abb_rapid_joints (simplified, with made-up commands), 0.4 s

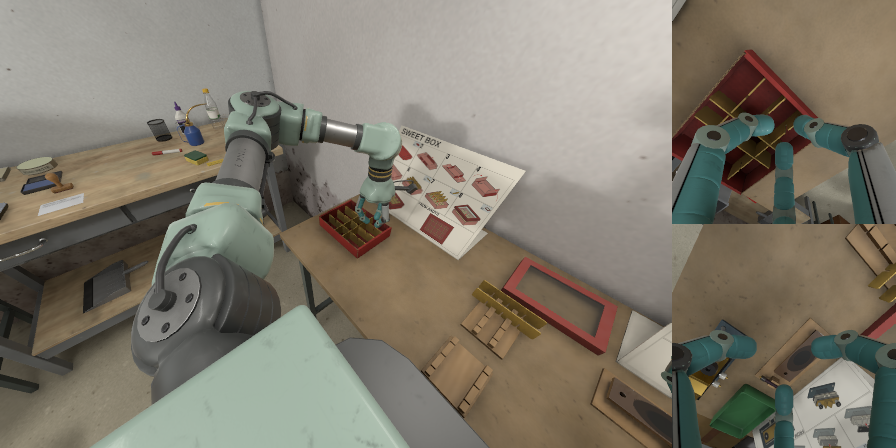R joints 92 43 -77 110 143 -129 105, 460 -202 1040, 0 0 -100, 98 17 0, 53, tips 0 -35 136, 30 18 136, -30 17 136. L joints 112 61 -122 99 126 -89 138, 477 391 954, 0 -2 -100, -22 -98 2, 22, tips 0 19 146, 16 -10 147, -17 -9 147. Torso joints 371. Base. Head 52 43. Camera 76 66 1411, 45 57 -69, 79 -62 0
T_ROB_R: MoveAbsJ [91.9,42.6,-76.8,110.0,142.9,-129.5,104.9], v10, fine, tool0;
T_ROB_R: g_MoveTo 53.3;
T_ROB_R: Set_thumb [0.0,-34.8,136.1];
T_ROB_R: Set_index [29.9,17.5,135.9];
T_ROB_R: Set_middle [-29.8,17.4,135.8];
T_ROB_L: MoveAbsJ [111.8,61.0,-121.8,99.3,125.6,-89.4,137.9], v10, fine, tool0;
T_ROB_L: g_MoveTo 22.2;
T_ROB_L: Set_thumb [0.0,19.0,146.4];
T_ROB_L: Set_index [16.5,-9.7,146.6];
T_ROB_L: Set_middle [-16.7,-9.4,146.6];
Set_torso [371.3];
Set_base [0.0,0.0,0.0];
Set_head [51.8,43.2];

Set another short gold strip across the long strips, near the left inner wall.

T_ROB_R: MoveAbsJ [91.9,42.6,-76.8,110.2,142.9,-129.4,105.0], v10, fine, tool0;
T_ROB_R: g_MoveTo 53.4;
T_ROB_R: Set_index [29.9,17.3,136.0];
T_ROB_R: Set_middle [-29.8,17.5,135.7];
T_ROB_L: MoveAbsJ [106.8,45.6,-116.2,100.4,124.9,-87.3,127.4], v300, fine, tool0;
T_ROB_L: g_MoveTo 22.1;
T_ROB_L: Set_thumb [0.0,19.1,146.4];
T_ROB_L: Set_index [16.1,-9.4,146.6];
T_ROB_L: Set_middle [-17.0,-9.4,146.5];
Set_base [0.0,-0.1,0.0];
